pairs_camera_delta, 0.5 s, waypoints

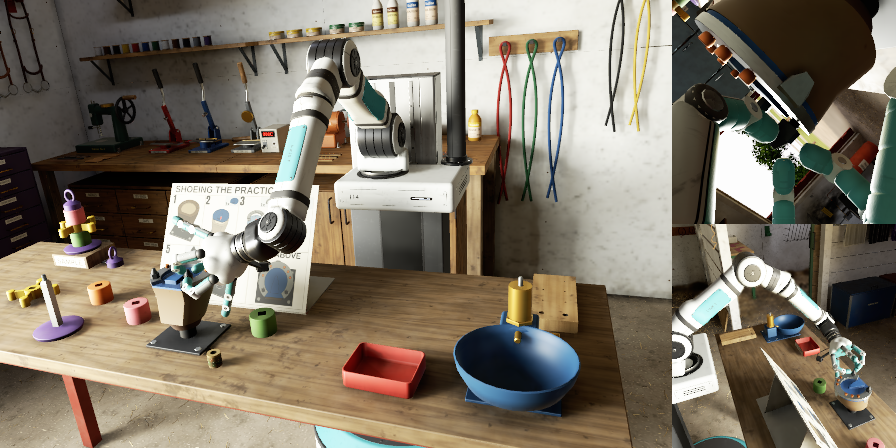R -302 102 1090, -81 36 46, -37 28 -88, 24, tips 0 -20 132, 109 -35 132, 12 16 132, -12 16 132, -108 -35 133. Base. Camera 596, -9 -94 -33

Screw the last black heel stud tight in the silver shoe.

position x=+12 y=-10 z=-9 rotation rx=+0.0 ry=+0.1 rz=+0.0 grip=+1 thumb thumb_x=+0 thumb_y=+0 thumb_z=+0 index index_x=+3 index_y=-1 index_z=-3 middle middle_x=+0 middle_y=+0 middle_z=+0 ring ring_x=+0 ring_y=+0 ring_z=+0 little little_x=-4 little_y=-1 little_z=-4 | base forward=+0 left=+0 turn_left=+0.0
